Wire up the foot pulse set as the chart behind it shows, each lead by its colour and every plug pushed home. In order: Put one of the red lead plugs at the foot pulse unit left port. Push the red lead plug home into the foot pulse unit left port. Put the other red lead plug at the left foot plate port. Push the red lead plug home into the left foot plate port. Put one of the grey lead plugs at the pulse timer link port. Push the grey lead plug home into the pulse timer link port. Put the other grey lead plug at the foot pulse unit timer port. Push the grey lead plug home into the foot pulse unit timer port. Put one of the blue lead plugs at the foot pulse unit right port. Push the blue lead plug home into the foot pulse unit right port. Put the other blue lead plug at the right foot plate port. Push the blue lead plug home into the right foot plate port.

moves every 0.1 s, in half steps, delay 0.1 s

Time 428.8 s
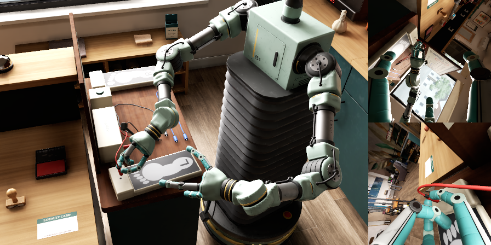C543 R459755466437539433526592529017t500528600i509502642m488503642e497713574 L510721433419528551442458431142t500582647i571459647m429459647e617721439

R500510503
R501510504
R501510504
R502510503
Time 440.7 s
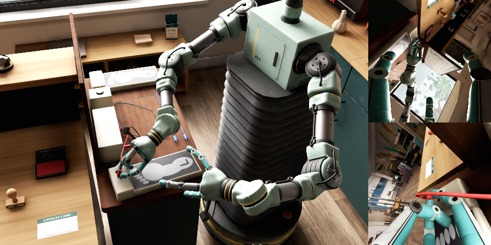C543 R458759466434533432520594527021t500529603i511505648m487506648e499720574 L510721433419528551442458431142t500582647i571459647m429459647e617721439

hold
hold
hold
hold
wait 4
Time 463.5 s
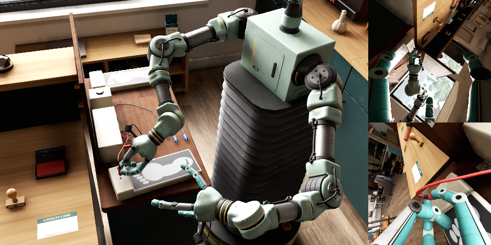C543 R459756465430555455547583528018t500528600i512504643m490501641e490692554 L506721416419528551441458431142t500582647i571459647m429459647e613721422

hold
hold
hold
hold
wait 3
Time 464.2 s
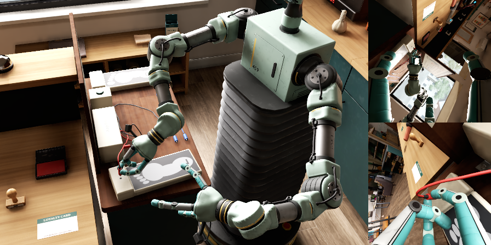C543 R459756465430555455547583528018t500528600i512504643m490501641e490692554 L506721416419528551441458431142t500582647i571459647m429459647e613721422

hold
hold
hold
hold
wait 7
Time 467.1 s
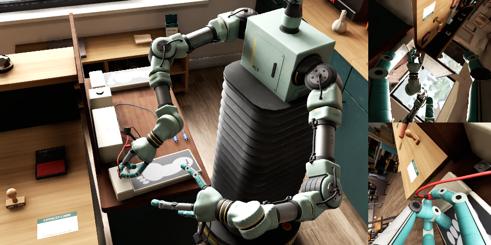C543 R459759465431560459549580534018t500528600i512504643m490501641e491692552 L506721416419528551441458431142t500582647i571459647m429459647e613721422

R502516503
R502518503
R502518503
hold
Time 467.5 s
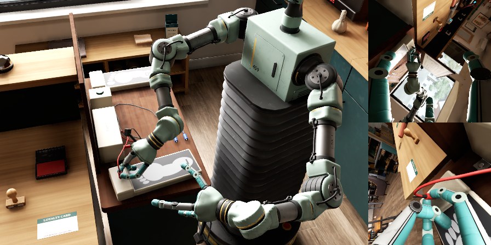C543 R459761465430559459549581534018t500528600i513501642m491498640e491693552 L507721416419528551442457431142t500582647i571459647m429459647e613721422

hold
R501502504
R501496504
R501494504
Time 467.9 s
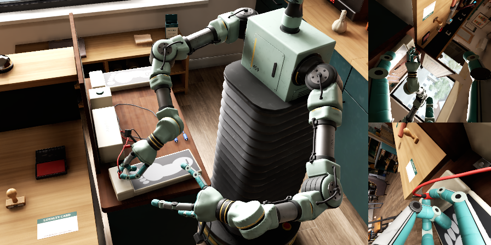C543 R459761465430559459549581534018t500528600i513500642m491497640e492694551 L507721416419528551441457431142t500582647i571459647m429459647e612721422

hold
hold
hold
hold
Rt500500502i503503498m495504500
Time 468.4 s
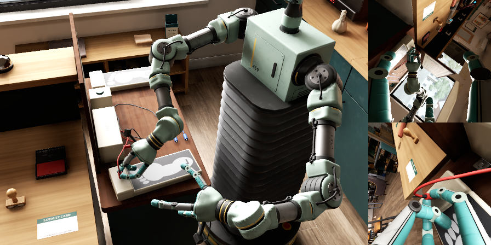C543 R459761465431560459549580534018t500528600i512501642m490498641e491693552 L506721416419528551441458431142t500582647i571459647m429459647e612721422

Rt500499500i507504499m493504499
Rt500499499
Ri507503499m493503499
R501496502i505505503m493507504
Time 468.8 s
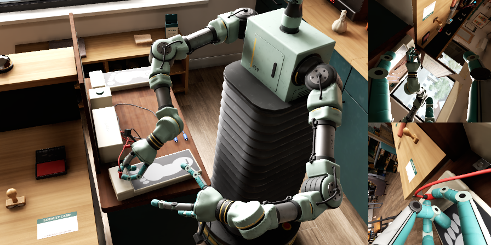C543 R459761465431560459549580534024t500527600i517505641m485502640e491693552 L506721416419528551441458431142t500582647i571459647m429459647e613721422

Ri501504503m498506504
Rt500501501i496502503m502504503
Ri496501503m502502503
Rt500501502i498501503m501502503
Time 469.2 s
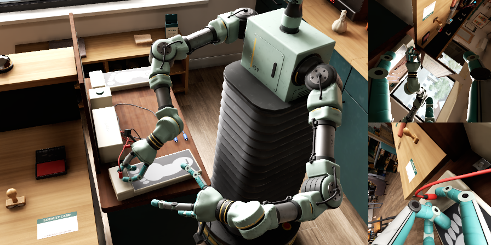C543 R459761465431560459549580534031t500527600i520509644m481508643e491693552 L506721416419528551441458431142t500582647i571459647m429459647e613721422

Rt500500502
Rt500500502
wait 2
R502482506
R500468507
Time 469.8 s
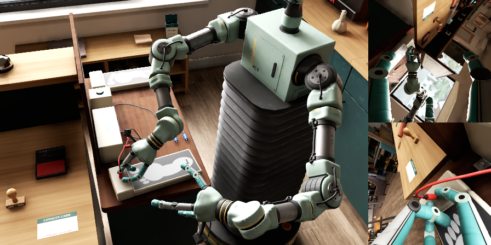C543 R459761465431560459549580534031t500528603i518510647m482510646e491693552 L506721416419528551441458431142t500582647i571459647m429459647e613721422

R502458509
R502460509
R502470506
hold
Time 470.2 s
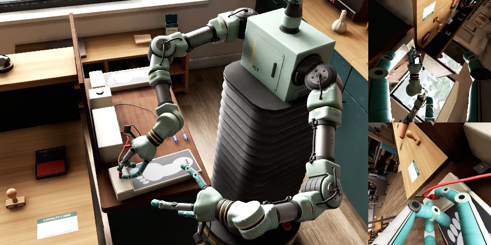C543 R459756465431560459549580534031t500528603i518510647m482510646e490690553 L506721416419528551441458431142t500582647i571459647m429459647e613721422

hold
hold
hold
Ri493496501m507496501
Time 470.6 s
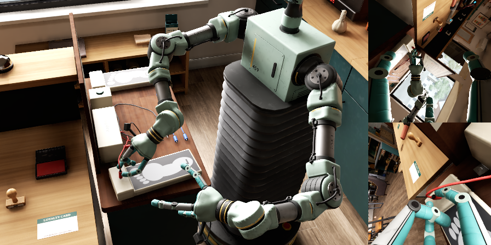C543 R459754466431560459549580534031t500528603i518510647m482510646e490689553 L506721416419528551441458431142t500582647i571459647m429459647e613721422

hold
Ri492496500m507496501
Ri494497499m505497500
Rm504498499
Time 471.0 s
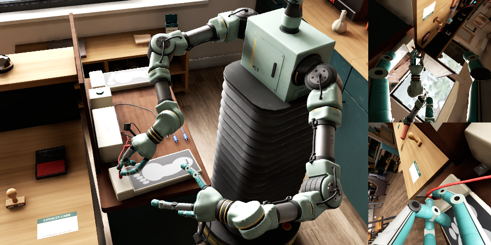C543 R459754466431560459549580534021t500528603i512507648m488507647e490689553 L506721416419528551441458431142t500582647i571459647m429459647e613721422

hold
Ri496498499m503499499
Rt500500499i495498498m504499498
Rt500500498i494497497m505499497
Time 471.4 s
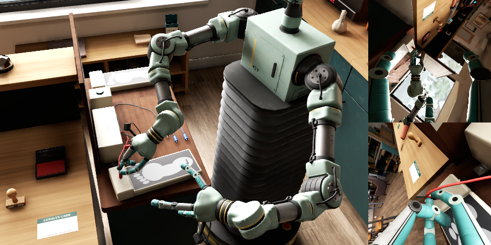C543 R459754466431560459549580534018t500528603i510505647m490505647e490689553 L506721416419528551441458431142t500582647i571459647m429459647e613721422

Rt500500499i493497496m506499497
Rm507499497
Rt500500501i492498495m508499497
hold
hold
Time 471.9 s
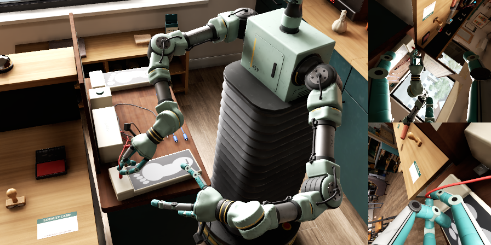C543 R459755466431560459549580534017t500528602i509505647m491505647e490689553 L506721416419528551441458431142t500582647i571459647m429459647e613721422

R500496503
R498498501
R498502501
R501506502
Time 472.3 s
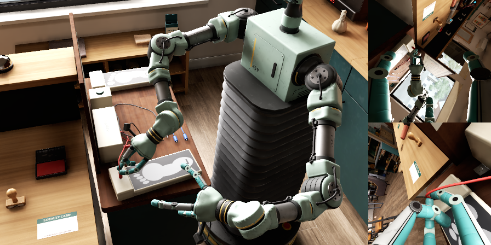C543 R459755465431560459549580534017t500528602i509505646m491505647e490689553 L506721416419528551441458431142t500582647i571459647m429459647e613721422

R502508503
R502512503
R501514502
R501514502
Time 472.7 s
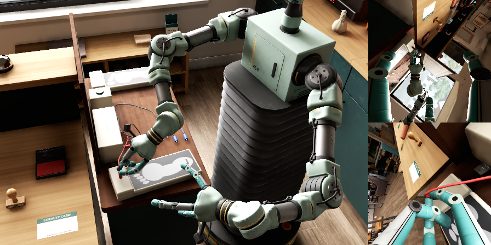C543 R459755465431559459549580534015t500528602i509502645m492502646e490690553 L507721416419528551442457431142t500582647i571459647m429459647e613721422

R501512504i498505502m500506501
Ri496509502m499510502
Rt500500498i494511502m499514503
Rt500499497i494511502m500515503
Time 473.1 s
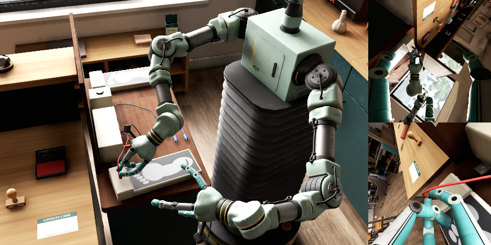C543 R459756465430559459548581534016t500528602i509503646m490502646e491691552 L507721416419528551442457431142t500582647i571459647m429459647e612721422

R501510504i495512502m501514503
Rm504513502
R501514504
hold
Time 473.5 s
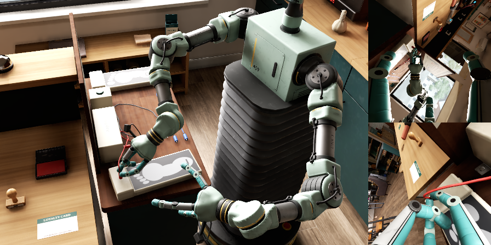C543 R459755465430559459548581534017t500527599i507506648m489507648e491690552 L507720416419528551442457431142t500582647i571459647m429459647e612721422

hold
R502518506
R502520506
R500524507
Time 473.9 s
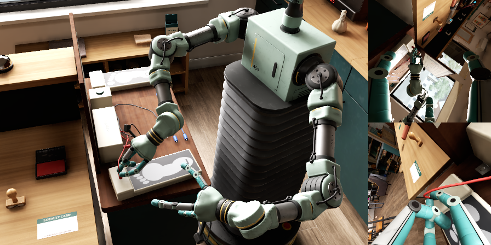C543 R459755465430558459548581534017t500527599i507506648m489507649e491690552 L507721416419528551442457431142t500582647i571459647m429459647e612721422

R500524507
R502520509
hold
R500520510
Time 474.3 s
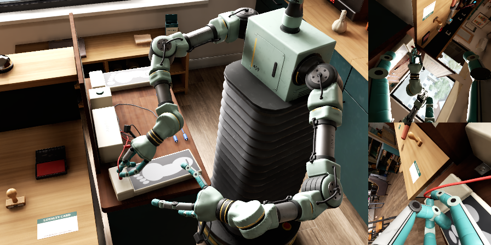C543 R459756465430558459548581533018t500527599i508507649m490507649e491691552 L507720416419528551442457431142t500582647i571459647m429459647e612721422

hold
Rt500501501i502498498m503498497
Ri506498499m504497496
Rt500501502i508500499
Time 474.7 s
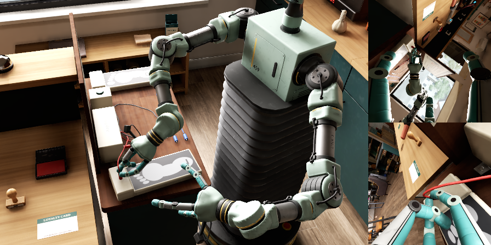C543 R459757465430559459548581534016t500528600i509503647m490503647e491691553 L507721416419528551442457431142t500582647i571459647m429459647e612721422

Rt500500502i505505499m506504497
Ri500508500m507510500
Rt500499498i495504500m505511502
Ri494500501m506511503
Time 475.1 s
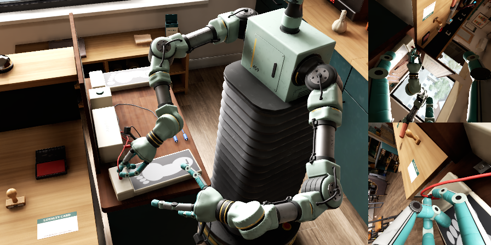C543 R459758465431559459549581534019t500528602i514508646m491500644e491692553 L507721416419528551442458431142t500582647i571459647m429459647e612721422

Ri493497500m505511502
Ri501502500m496510500
Ri506505499m496509500
R498506507t500501501m496509500
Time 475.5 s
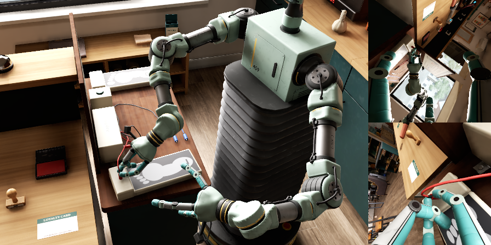C543 R459758465431559459549581534019t500527599i512509648m490501645e491692553 L507721416419528551442457431142t500582647i571459647m429459647e612721422

Ri507504499m496509499
Rt500501502i503501500m497510499
Rt500500502i501499500m496508499
Ri499498501m491504501
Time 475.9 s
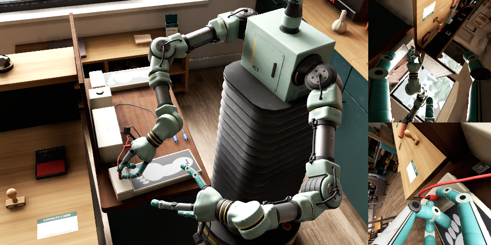C543 R458759466431560459549580534030t500528601i519513647m486510643e491692553 L506721416419528551441458431142t500582647i571459647m429459647e612721422

Rt500500501i499499500m493500502
Ri500499500m497498503
Ri501500499m500499502
hold
Rm501500501
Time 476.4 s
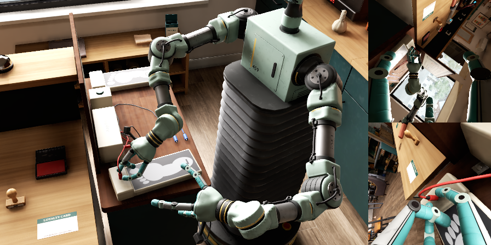C543 R458759466431560459549580534033t500528603i519511647m479511646e491692553 L506721416419528551441457431142t500582647i571459647m429459647e613721422

hold
hold
R513480510500498500500
R523460518500494500500
R539434529500484500500e478444534
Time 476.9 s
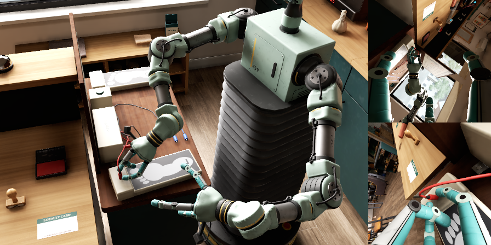C543 R459758466431560459549580534033t500529602i519511646m480511647e490692553 L506721416419528551441458431142t500582647i571459647m429459647e613721422

R552418536500470500500
R558412541500456500500
R561414545500446500500
R555424541500442500500
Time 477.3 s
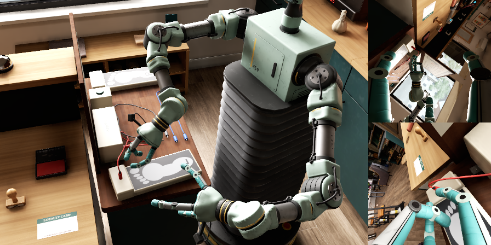C543 R467746471438560449543580542033t500528603i519511646m480511647e486682561 L507721416419528551441457431142t500582647i571459647m429459647e613721422

R546436535500444500500
R536454528499452498500
R526468521499464498500
R517480512499478498500
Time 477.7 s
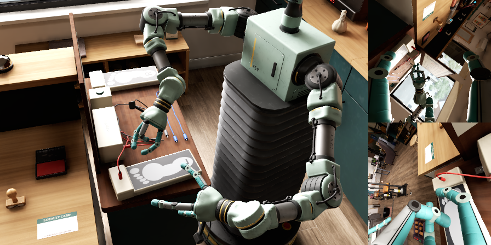C543 R474737475455560433529580552033t500529602i519511646m480511647e482673575 L506721416419528551441457431142t500582647i571459647m429459647e613721422

R508488507500488500500
R505494504
hold
hold
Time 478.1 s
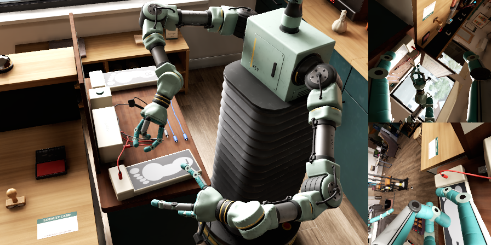C543 R476736476460560430525580554033t500528602i519511646m480511647e481671579 L506721416419528551441458431142t500582647i571459647m429459647e613721422

B500499500
B497493500
B492482500
B487469500
B482458501
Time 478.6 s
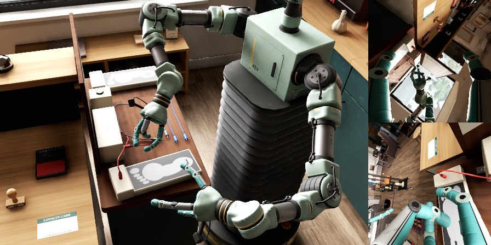C543 R475736478460560431525580555033t500528603i519511646m480511647e481671583 L506721418419528552441458431142t500582647i571459647m429459647e612721426

B478449501
B475443501
B475441500
B475442500
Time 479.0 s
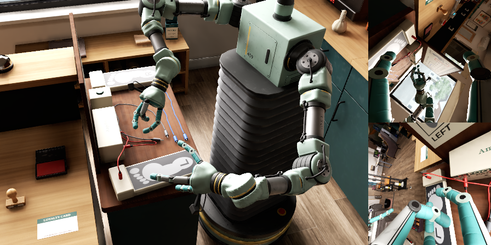C543 R472735502460560430525580554033t500528602i519511646m480511647e478671605 L503720442419528551442457431142t500582647i571459647m429459647e610721447

B477447501
B480454501
B485464500
B490476500
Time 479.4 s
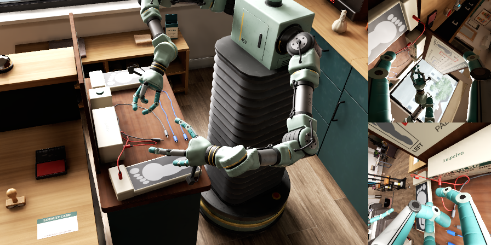C543 R469735526461560430525580554033t500528603i519511646m480511647e475671628 L500720466419528551442457431142t500582647i571459647m429459647e607721471

B495489500
hold
hold
hold
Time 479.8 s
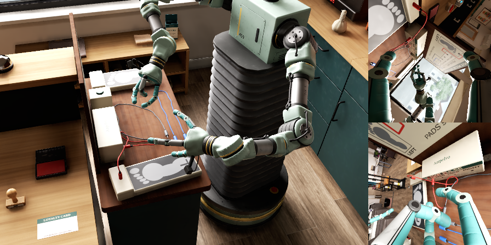C543 R468736532461560430525580554033t500529602i519511646m480511647e474671634 L499720473419528551442457431142t500582647i571459647m429459647e605721478

hold
hold
hold
hold
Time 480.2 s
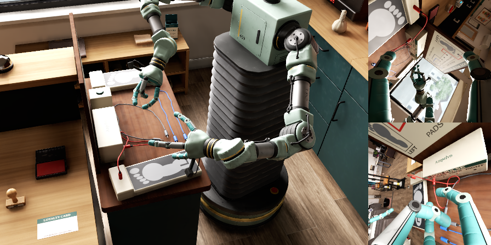C543 R469736532461560430525580554033t500528603i519511646m480511647e474671635 L500721472419528551442457431142t500582647i571459647m429459647e606721478

hold
hold
hold
hold
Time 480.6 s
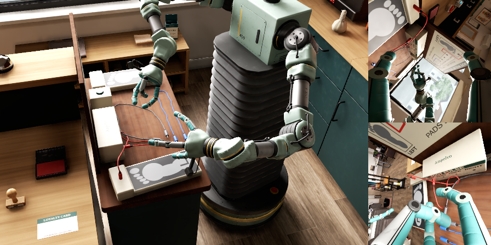C543 R469736532461560430525580554033t500528603i519511646m480511647e474671635 L500721471419528551442458431142t500582647i571459647m429459647e606721478

hold
hold
R505500504500506493500
R508502504498514484500
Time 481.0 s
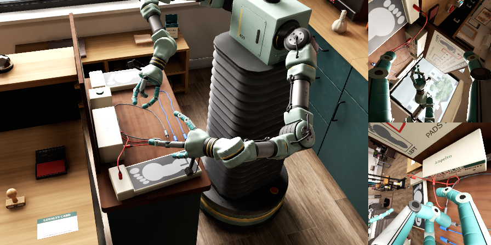C543 R469736532461560430525580554033t500528602i519511646m480511647e474671635 L500721472419528551442457431142t500582647i571459647m429459647e606721478

R512504503497526472500
R516508505494538462500
R521510504495546454500
R524512505493550448500
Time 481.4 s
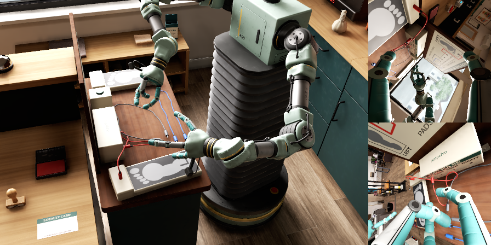C543 R470736532460563434540577550033t500528603i519511646m480511647e474671633 L500721472419528551442458431142t500582647i571459647m429459647e606721478

R525512506494552445500
R525514506493554443500
R526514508493554443500
R526516508494554445500
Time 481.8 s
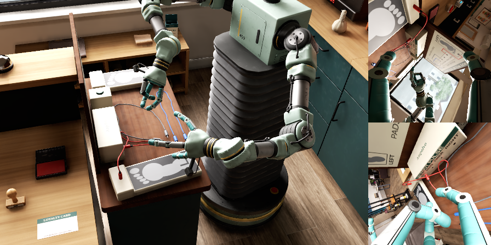C543 R473739533463572442572562532033t500528602i519511646m480511647e475672630 L500721472419528551442458431142t500582647i571459647m429459647e606721478

R526516508495554444500
R525516506494554442500
R525518506494554442500
R526518508493554443500
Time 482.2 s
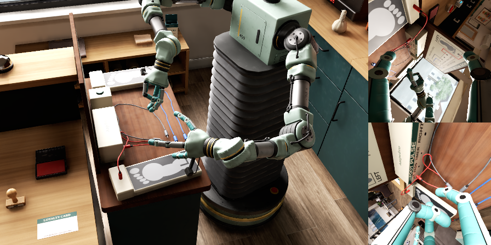C543 R477742534471581449593537505033t500528603i519511646m480511647e475673628 L500721472419528551442458431142t500582647i571459647m429459647e606721478

R526518508493554443500
R524520509493554443500
R524520509495554444500
R524522509495554444500
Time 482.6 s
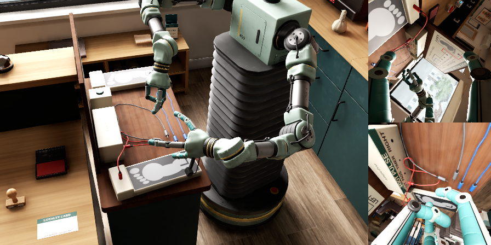C543 R482746534482586453597507476033t500529602i519511646m480511647e475675628 L500721472419528551442458431142t500582647i571459647m429459647e606721478

R524522509493554443500
R524522509493554443500
R524524509493554443500
R524524509493554443500
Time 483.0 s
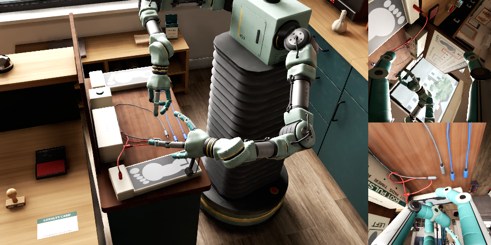C543 R485750535496588453583477450033t500528603i519511646m480511647e474680630 L500721472419528551442458431142t500582647i571459647m429459647e606721478

R524526509493554443500
R523528510493554443500
R522528509493550448500
R519528508494544452500
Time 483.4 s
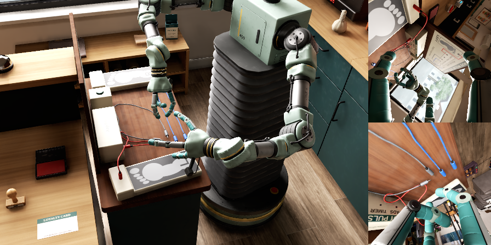C543 R490754536508586449555454430033t500528603i519511646m480511647e473686634 L500721472419528551442458431142t500582647i571459647m429459647e606721478

R516528508495534464500
R515528506498524474500e500528507
R509520506499514486500
R506512505
